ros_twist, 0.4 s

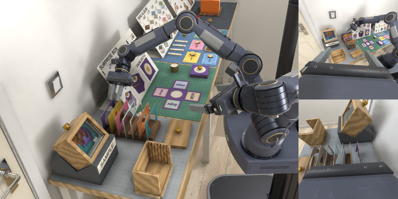R 667 -72 176, 24 80 -55, 96 -29 0, 20. L 301 325 467, 60 -66 -46, -72 -69 4, 110. Base. Camera 392 1103 1072, 8 -79 -61, -100 -4 -9

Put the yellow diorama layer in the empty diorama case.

right_twist: {linear: {x: 0.002, y: 0.003, z: -0.034}, angular: {x: 0.00, y: 0.01, z: -0.01}}
right_gripper: {position: 0.020}
left_twist: {linear: {x: -0.001, y: 0.000, z: 0.000}, angular: {x: 0.00, y: 0.00, z: 0.00}}
left_gripper: {position: 0.110}
cmd_vel: {linear: {x: 0.000, y: 0.000}, angular: {z: 0.000}}
